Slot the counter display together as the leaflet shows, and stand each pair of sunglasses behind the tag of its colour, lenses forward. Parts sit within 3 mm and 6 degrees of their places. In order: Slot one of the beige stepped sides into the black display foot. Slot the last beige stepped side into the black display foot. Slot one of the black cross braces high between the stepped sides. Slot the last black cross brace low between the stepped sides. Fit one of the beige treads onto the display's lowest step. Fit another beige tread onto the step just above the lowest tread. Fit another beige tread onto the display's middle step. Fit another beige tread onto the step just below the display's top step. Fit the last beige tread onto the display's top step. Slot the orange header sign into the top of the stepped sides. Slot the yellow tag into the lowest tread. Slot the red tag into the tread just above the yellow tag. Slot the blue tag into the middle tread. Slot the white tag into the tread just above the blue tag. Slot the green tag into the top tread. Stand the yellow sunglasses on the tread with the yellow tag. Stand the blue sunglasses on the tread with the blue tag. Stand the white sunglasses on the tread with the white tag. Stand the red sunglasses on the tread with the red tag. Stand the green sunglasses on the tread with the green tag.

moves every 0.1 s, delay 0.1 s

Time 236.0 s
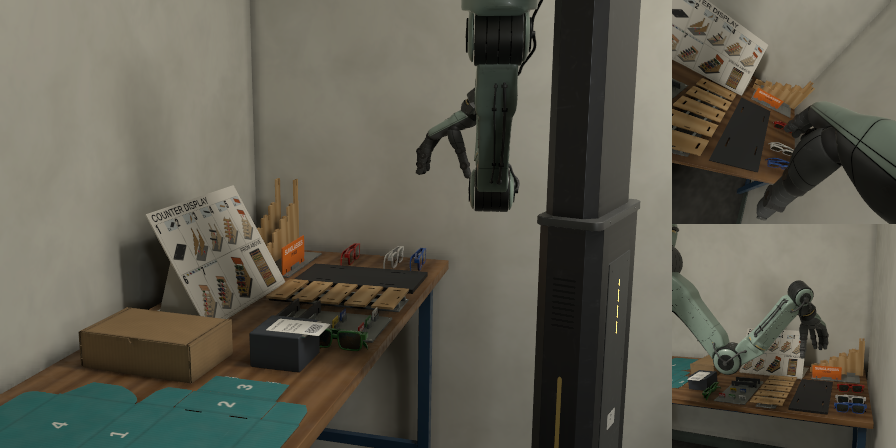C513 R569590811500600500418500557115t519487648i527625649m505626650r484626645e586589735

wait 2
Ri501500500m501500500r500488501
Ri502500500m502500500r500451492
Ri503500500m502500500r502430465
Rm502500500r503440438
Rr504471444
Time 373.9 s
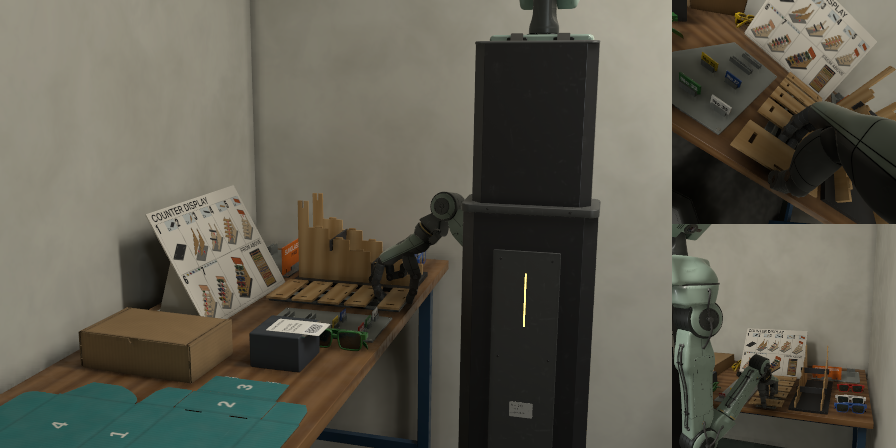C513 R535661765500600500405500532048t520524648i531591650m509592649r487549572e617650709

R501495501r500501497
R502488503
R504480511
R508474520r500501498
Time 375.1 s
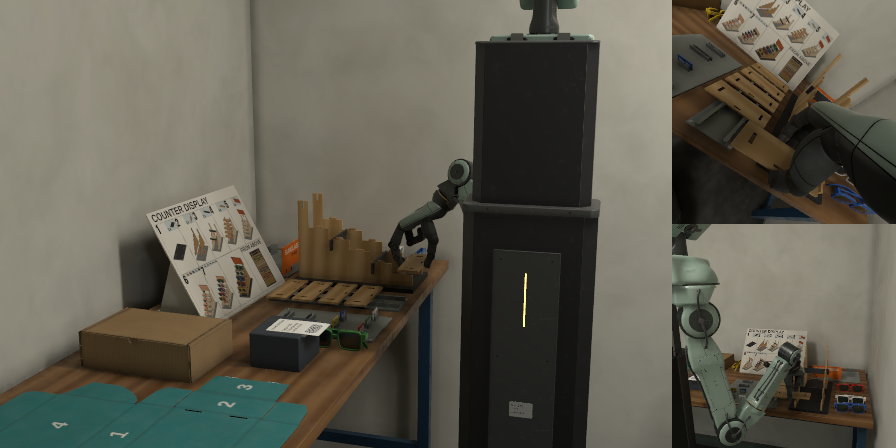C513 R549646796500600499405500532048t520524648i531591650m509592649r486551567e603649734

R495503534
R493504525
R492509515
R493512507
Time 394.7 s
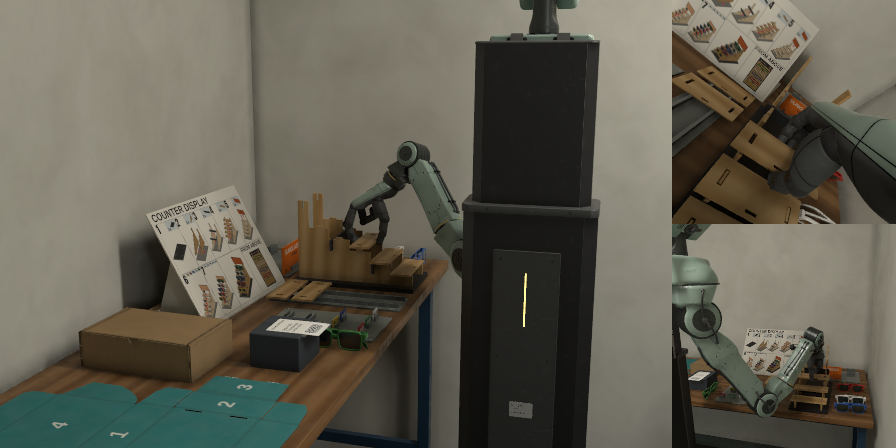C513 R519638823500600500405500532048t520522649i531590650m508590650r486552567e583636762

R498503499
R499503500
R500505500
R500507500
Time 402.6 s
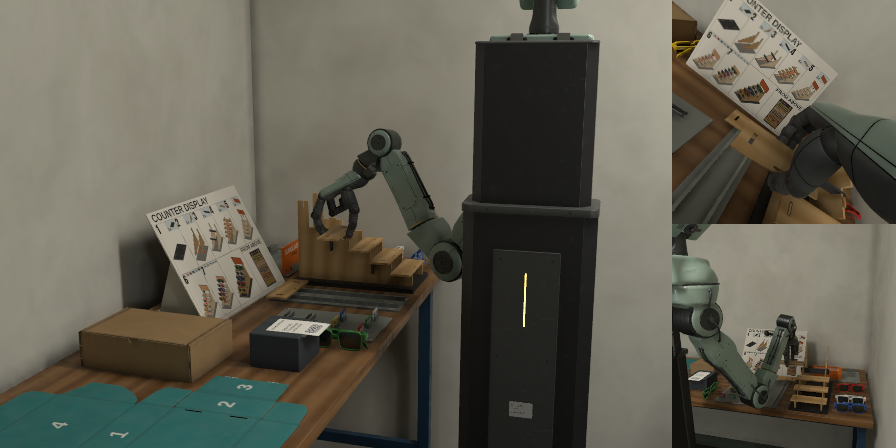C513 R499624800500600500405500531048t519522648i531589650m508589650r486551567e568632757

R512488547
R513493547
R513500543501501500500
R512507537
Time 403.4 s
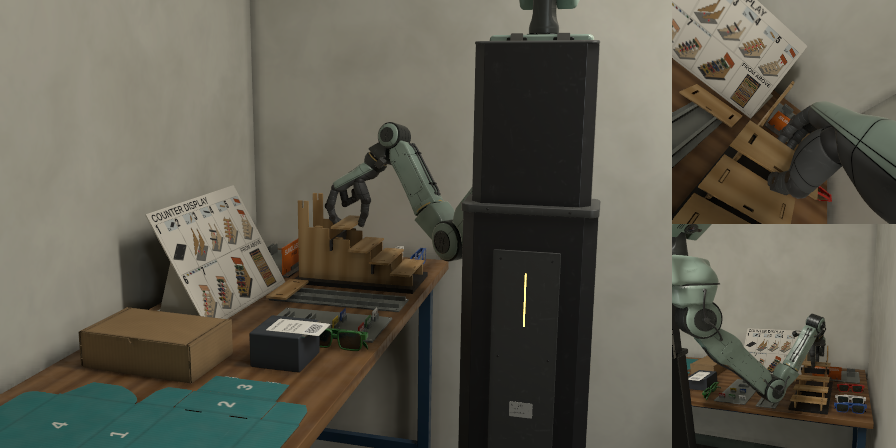C513 R506627827500600500405500532048t519522648i531589650m508589650r486551567e572627771

R496511501
hold
hold
hold
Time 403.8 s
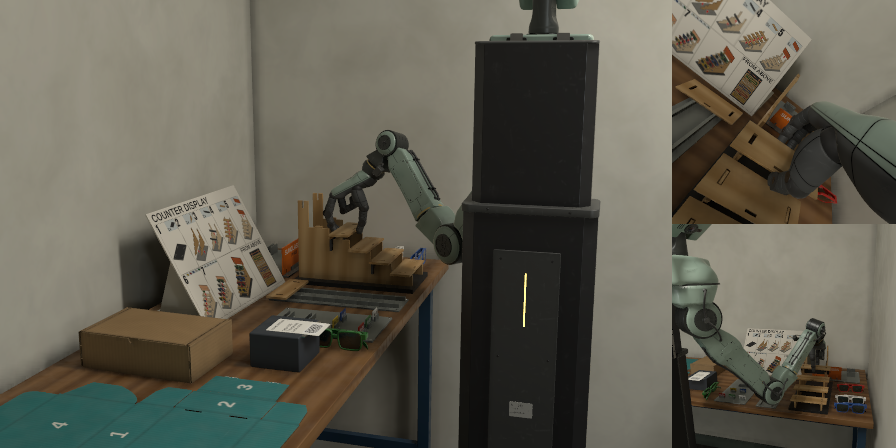C513 R505631828500600500405500532048t519522648i531589650m508589650r486551567e573628769

hold
R498501500
R497502500501501501500
R498502500
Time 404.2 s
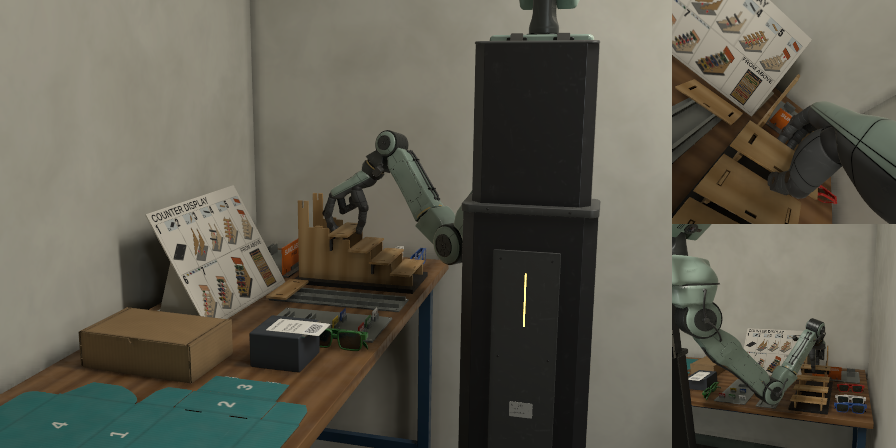C513 R504631828500600501405499533048t519522648i531589650m508589650r486551567e573629768

R499503499
R500506500
R500508500
hold
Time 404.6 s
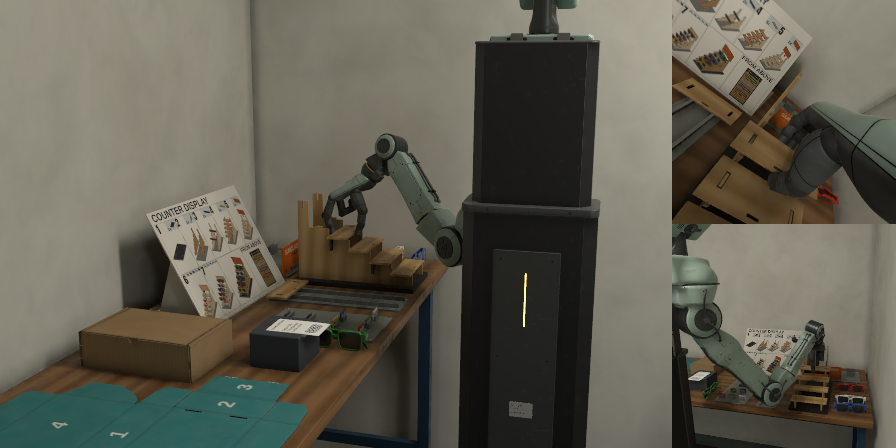C513 R504634828499600501406499533048t519522648i531589650m508589650r486551567e574630767

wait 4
Rt501513498i499493499m500493498
Rt500499500i500499500m500499500
Ri500501500m500501500
hold
R501500500t500501500i500501500m500501500
Rt500499500i500501500m500501500
Rt500496500i500505500m500505500r500500501
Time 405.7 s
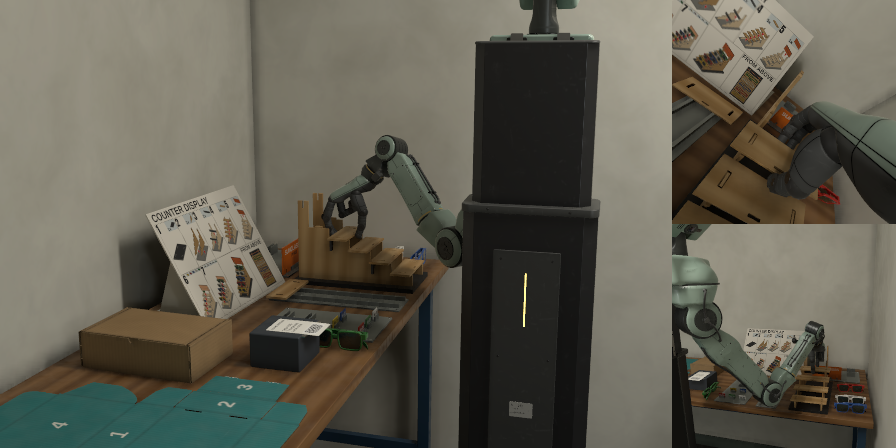C513 R504634828499600501406499533053t519519648i531591650m508591650r486551567e574630767

Rt500495500i500506500m500507500r500498506
Rt501497500i500504500m500504499
Rt501500500r500499506
Rr500499507
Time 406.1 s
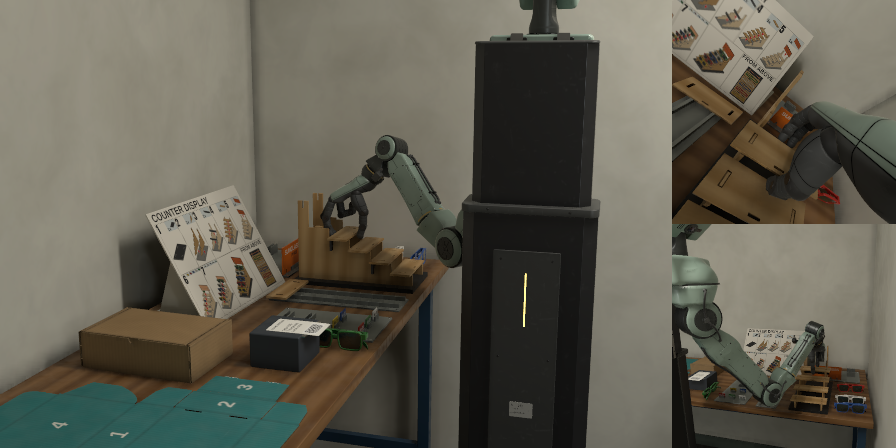C513 R504634828499600501406499533062t519515648i531596650m508596650r487549573e574630767

Rm500499500r500499506
hold
Rr500500502
hold
R500494500
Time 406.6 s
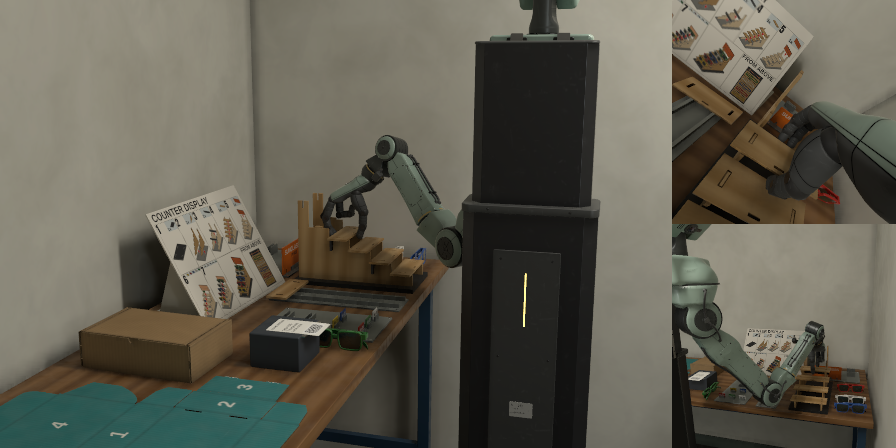C513 R504634828499600501406499533060t520516648i531596650m508596650r487548579e574630767

R500483500
R499474492
R497470479
R493475466
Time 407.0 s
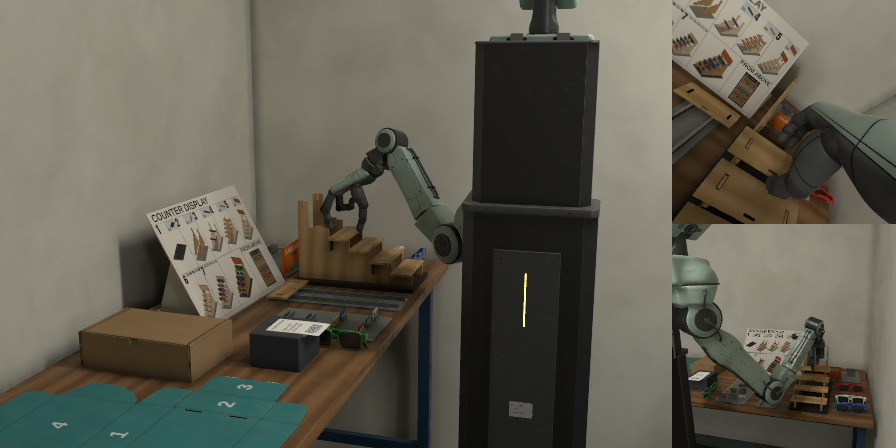C513 R504627827499600501406499533060t520516648i531596650m508596650r487548580e572628769

R489488455
R483504453499500499500
R474516460
R467525468
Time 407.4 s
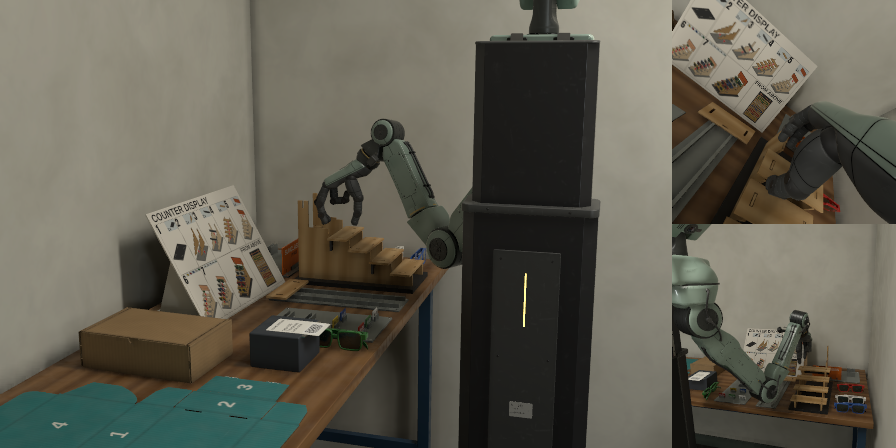C513 R498623807500600501406499533060t520516648i531596650m508596650r487548580e567631759

R463530474499499500500
R462532478
R462533479
R462534480
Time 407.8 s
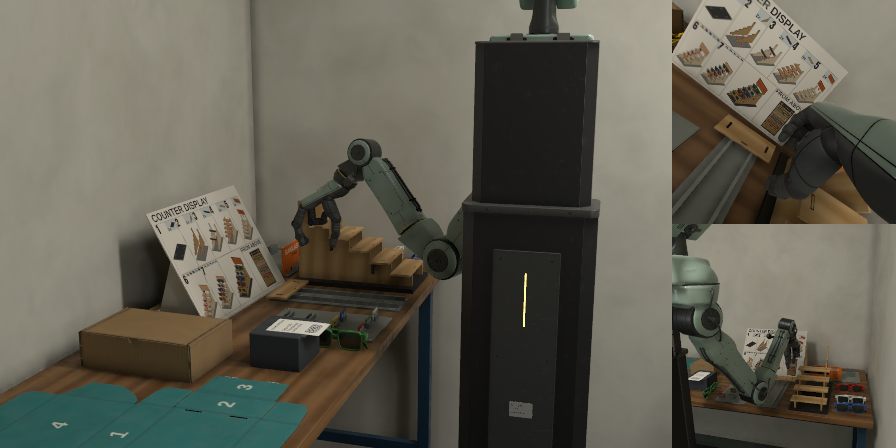C513 R481636795501600500405500532060t520516648i531596650m508596650r487548580e564634749

R463534482
R471533486
R485532493
R495524498500500501500
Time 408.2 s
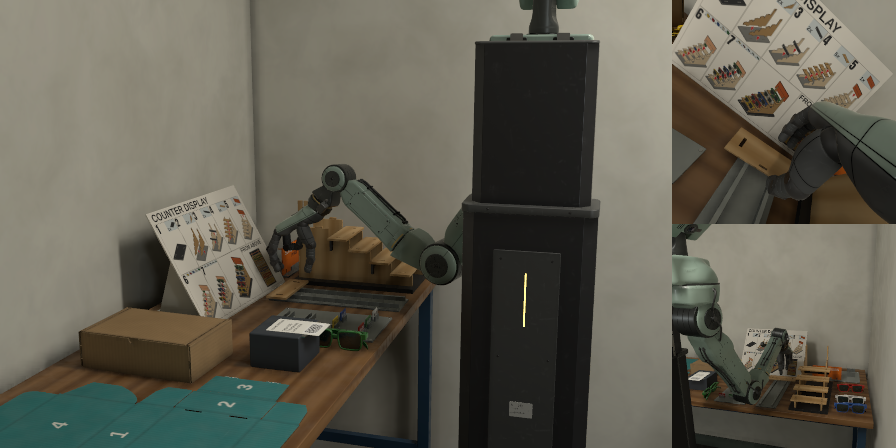C513 R467651788501600500405501532060t520516648i531596650m508596650r487548580e563635744

hold
R500501501
hold
hold
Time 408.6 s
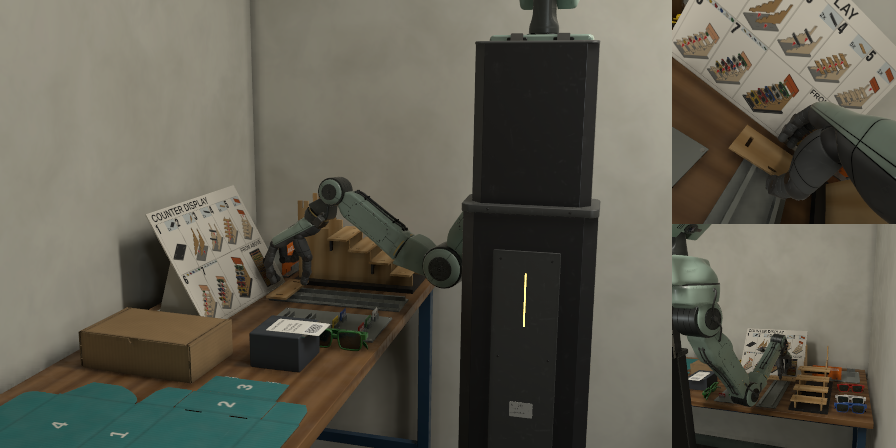C513 R467655788500600500405500532060t520516648i531596650m508596650r487548580e564635744

hold
R498506501
R496511502
R497514501
R499513500
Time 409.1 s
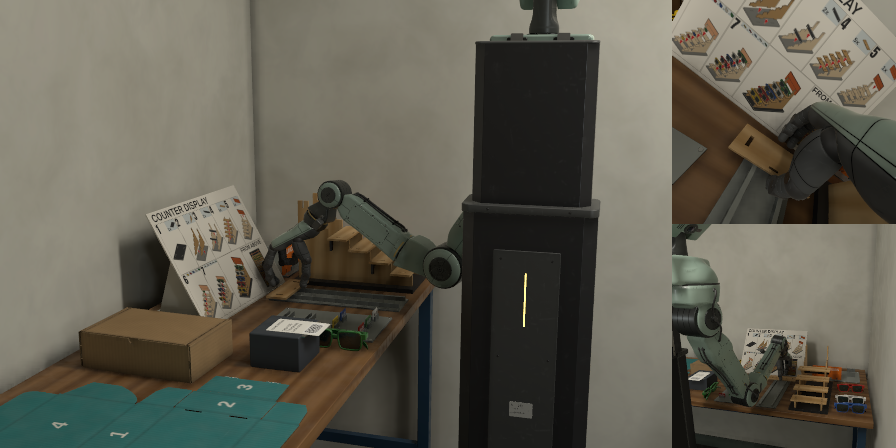C513 R466658788500600500405500532060t520516648i531596650m508596650r487548580e564636743

R501508500
hold
hold
Rt500502500i500498500m500498500
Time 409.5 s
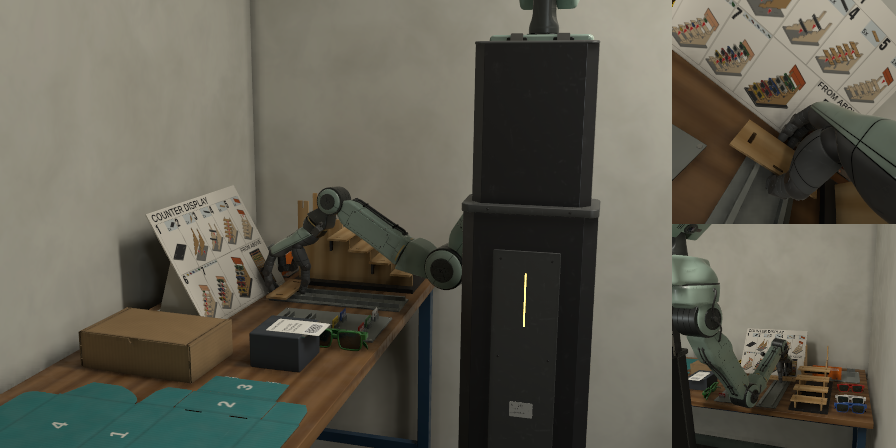C513 R466661788500600500405500532060t520516648i531596650m508595650r487548580e565636743

Rt500505500i500495500m500495500
Ri500495500
Rt500504500i500495500m500495500
Rt500499500i500494500m500499500
Ri500499500
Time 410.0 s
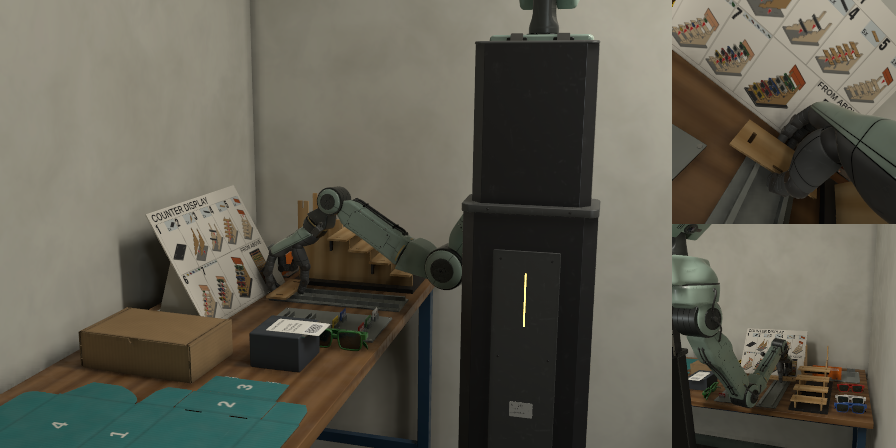C513 R466661788500600500405500532052t520520649i531591650m508591650r487548580e565636743

Rt500510499i499496499m500496499r500500499
Rt501521497i499493499m500492498r500500496
Rt502527495i499489498m499488497
Ri499488498r500500496
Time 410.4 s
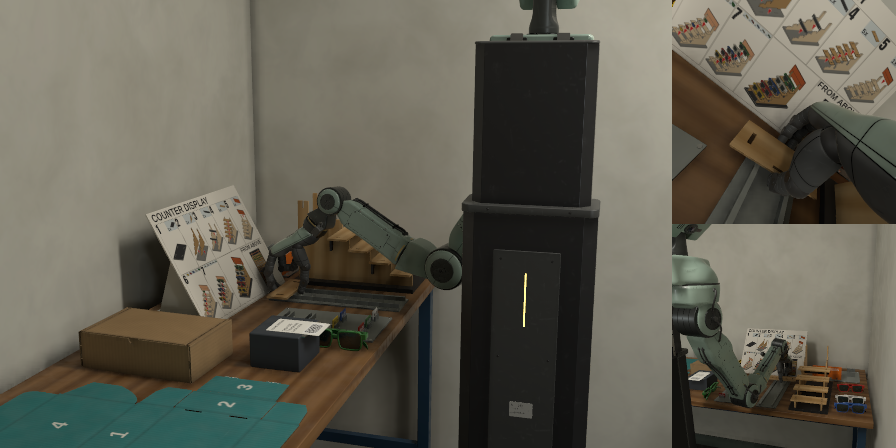C513 R466661788500600500405500532049t519522648i531590650m508590650r487549577e565636743

Rt502525494i499486497m499486496r500500497
Rr500500497
Rr500500497
R500499500r500501497
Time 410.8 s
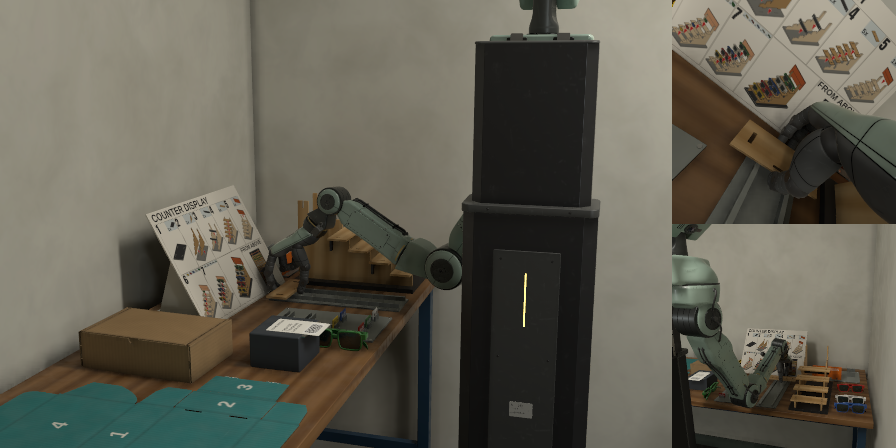C513 R466661788500600500405500532048t520522648i531589650m508589649r487549574e565636743

R500493500
R501485500t502526495m500487497r500501497
R503473500
R504463500
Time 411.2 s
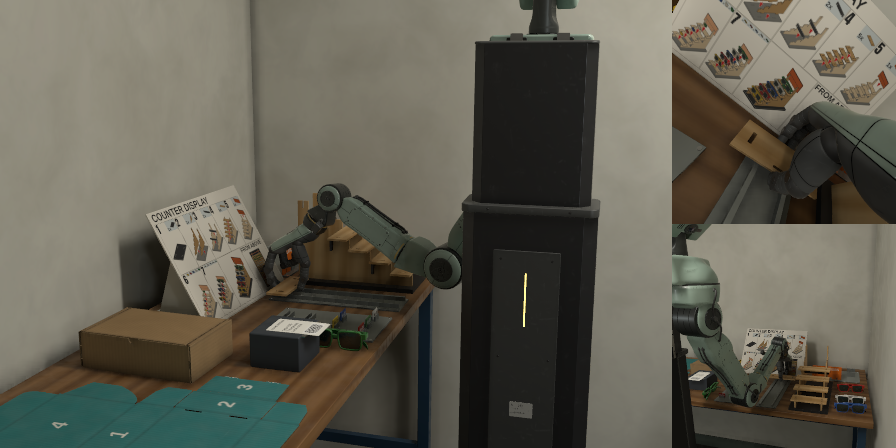C513 R466657788500600500405500532048t520522648i531589650m508589650r487550570e563635744

R499454498r500501498
R494451495
R491449498
R491449503
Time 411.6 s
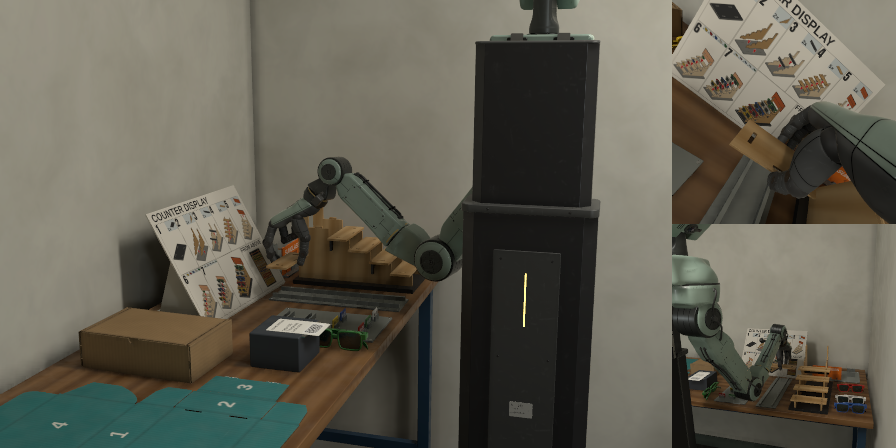C513 R465637787500600500405499532048t520522649i531589650m508589650r487551568e555628748

R494450510
R497452516
R502455522
R509459526
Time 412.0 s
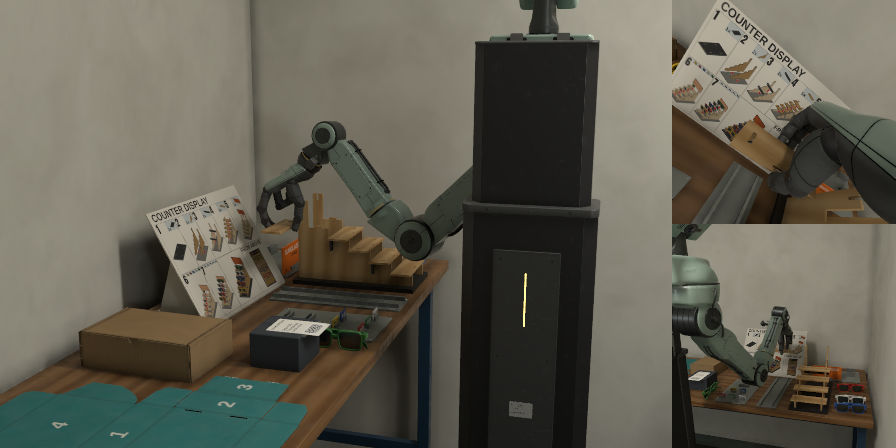C513 R463615793500600500405500532048t520522649i531589650m508589650r487551567e545616757

R519467531
R527476534
R533485536
R535491536
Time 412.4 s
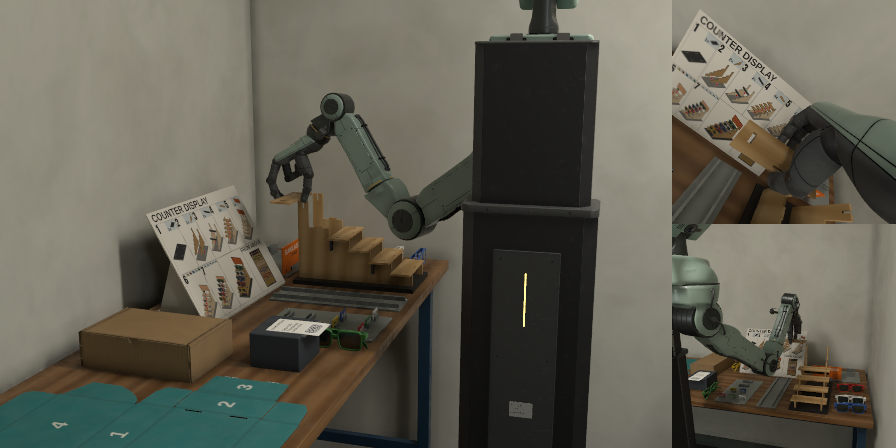C513 R472602807500600500405500532048t520522649i531589650m508589650r487551567e547610768

R536498535
R536504534
R533515533
R527524531
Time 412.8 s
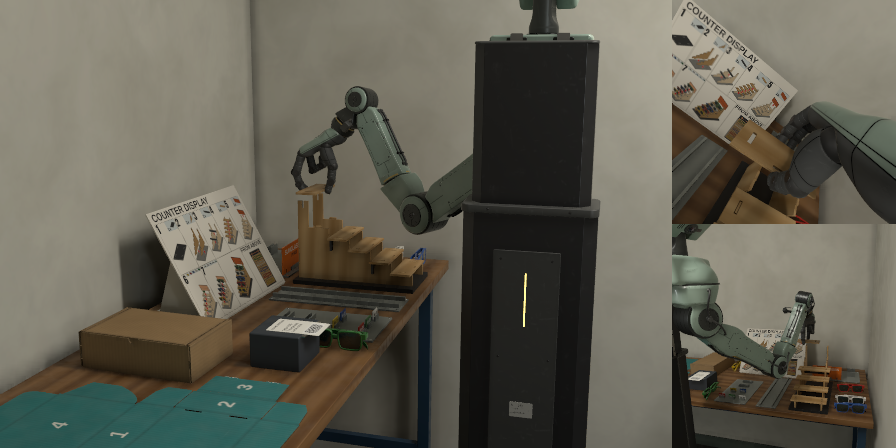C513 R488602822500600500405499532048t520522649i531589650m508589650r487551567e557612777

R516530523
R506530514
R499528507
R496524503
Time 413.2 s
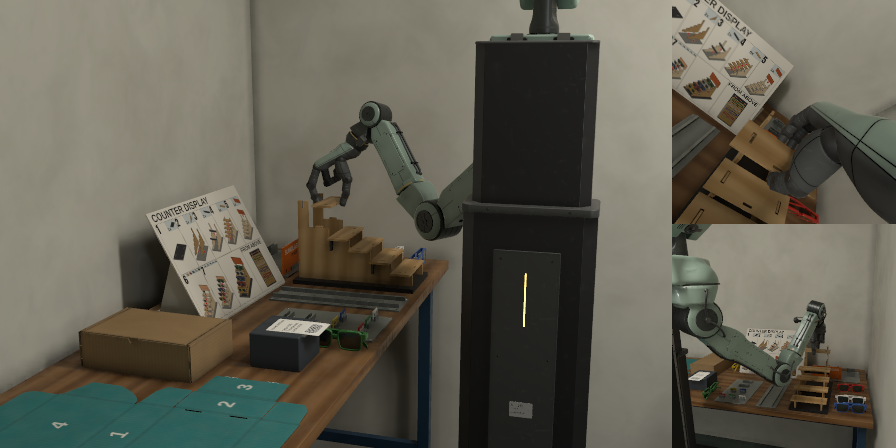C513 R494613831500600500405500532048t520522649i531589650m508589650r487551567e562616777

R494521502
R494517502
R496510501
hold
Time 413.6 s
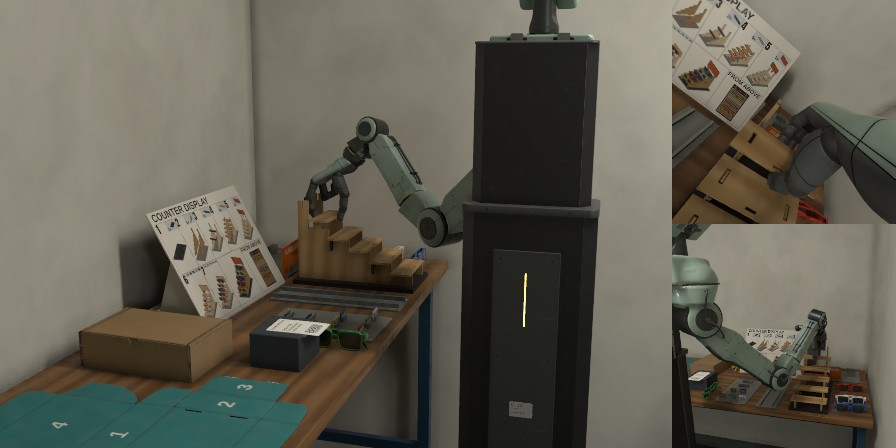C513 R492623832500600500405500532048t520522649i531589650m508589650r487551567e564619774

hold
hold
R500500500
hold
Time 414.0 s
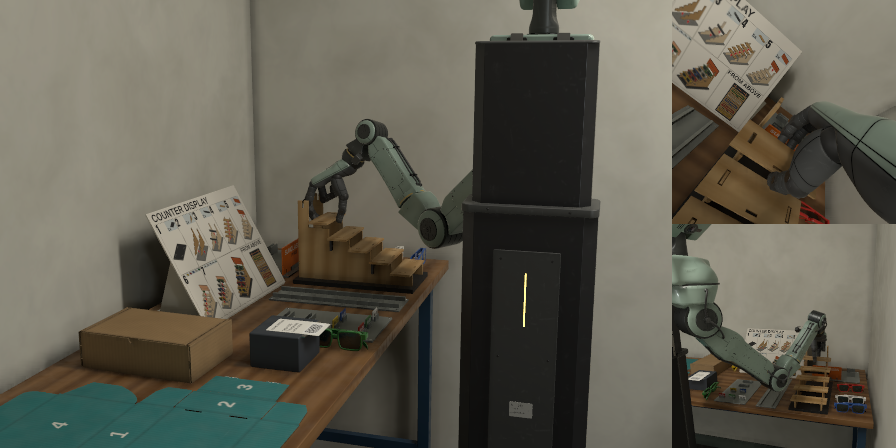C513 R491624832500600500405500532048t520522649i531589650m508589650r487551567e564619774

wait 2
R499501501501500500500
R497502501502500499500
R497503501502501499500
R499503500
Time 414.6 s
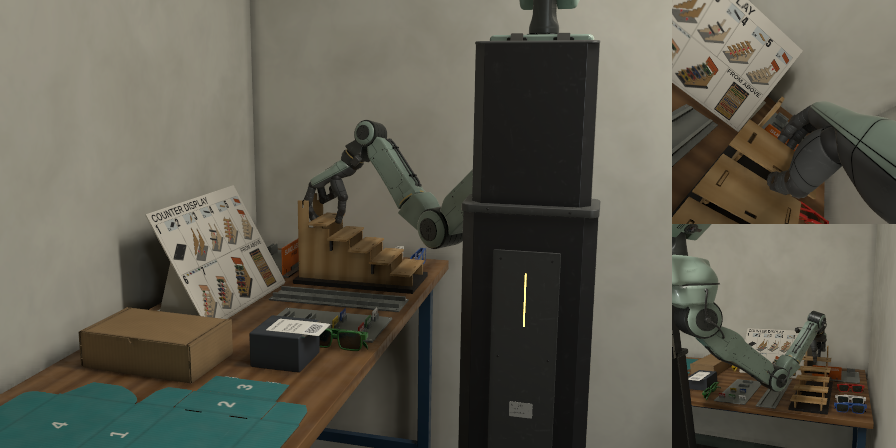C513 R491625833501600501405500532048t520522649i531589650m508589650r487551567e563619774

R500505499
R501506500
R501505500
R500504500
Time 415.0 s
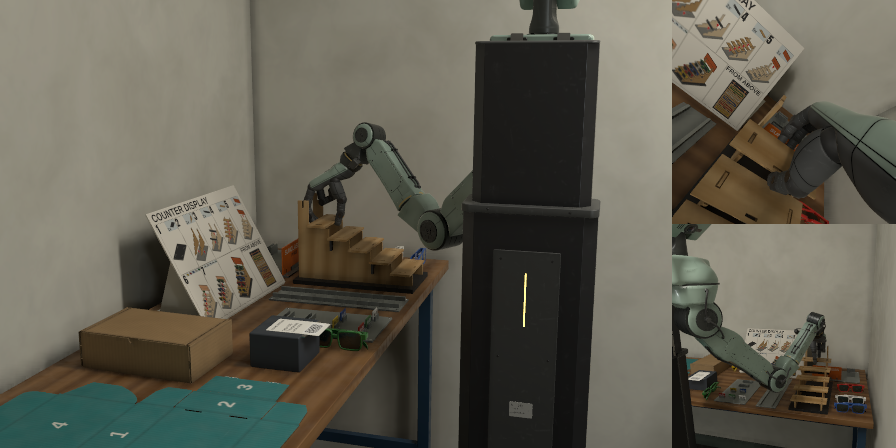C513 R490626833501600502406500533048t519522649i531589650m508589650r487551567e564621773

hold
Rt503527494m499487496r500501500
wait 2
Rt502514498i499494499m500493498
R500500500t499500500i500500501m501500500r500499500
Rt500499500i500501500m500501500
hold
Rt501500500i500501499m500501500
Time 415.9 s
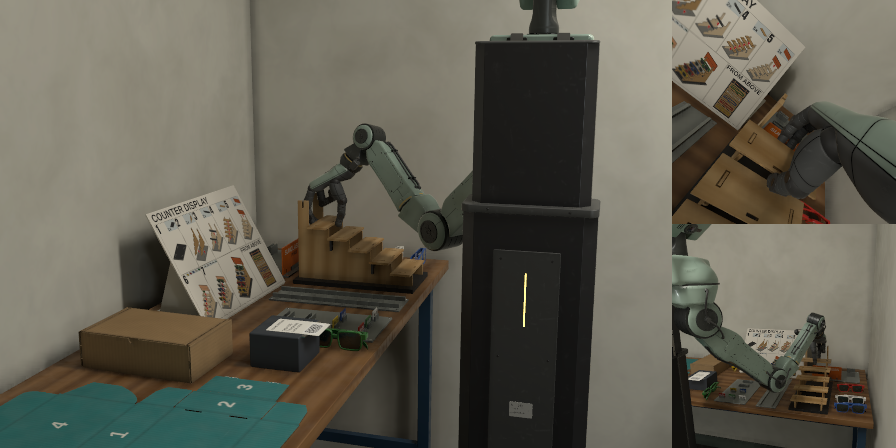C513 R490627833501600502406500533053t520519649i531591650m508591650r487551567e564620773

Rt500499500i500501500m500501500
Rt500496500i500505500m500505500r500500501
Rt500496500m500505500r500499506
Rt500498500
R500498500t500504500i500498500m500497500r500498511
R500490500t500508500i500493500m500493500
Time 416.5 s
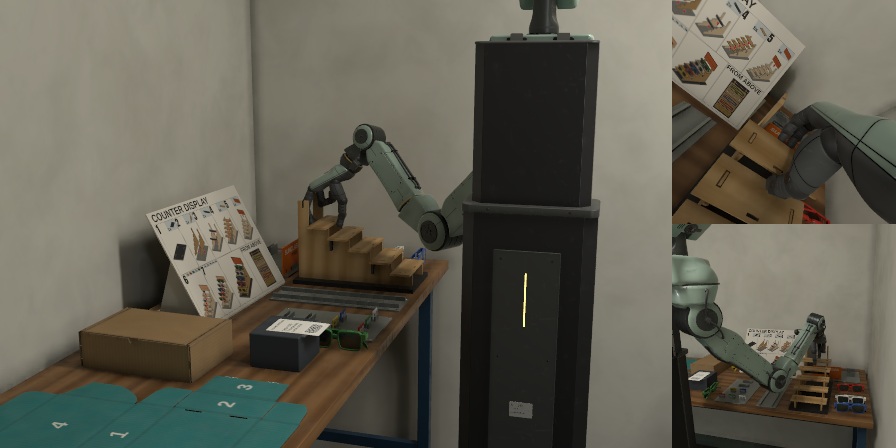C513 R490627833501600502406500533061t519516649i531595650m508596650r487550572e564621773

R500480500t500511500i500490500m500490500
R498476500t500511500i500489500m500489500
R495475501t500511500i500489500m500489500
R485474507t500510500i500489500m500489500
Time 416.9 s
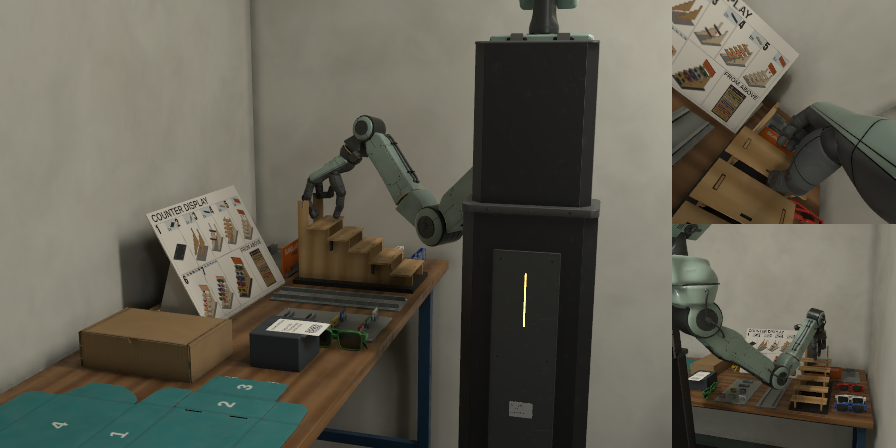C513 R490620833501600503406500533040t520526649i531585650m508586650r487548580e562617775

R474473515t500509500i500495500m500495500
R466479522t500504500i500495500m500495500
R464486527501500500500t500503500
R469496529t500504499i499496500m500496499r500500499
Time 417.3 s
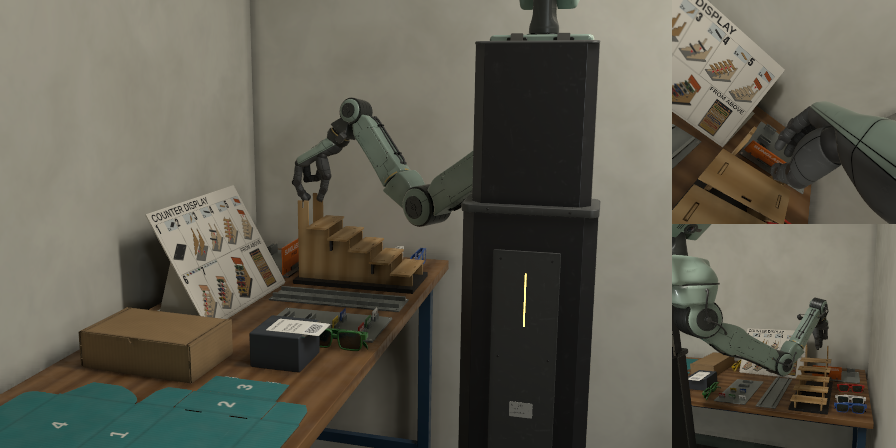C513 R478608840502600502406501533019t520537649i531575650m508575650r487548580e551600783

R475505530500500502500t500501500i500499500m500499500r500500499
R481512530499500503500t500501500r500500499
R488519530498500504500i500501500r500500501
R493525530498500504500r500500501
